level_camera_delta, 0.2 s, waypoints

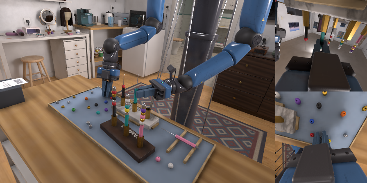R -123 378 703, -7 96 -28, -97 0 23, 11. L 23 293 572, -91 6 -42, 42 0 -91, 11. Base. Camera 404, 3 45 89, 100 -7 0

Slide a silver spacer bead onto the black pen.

R500500500500501500498 L498516500501500499498
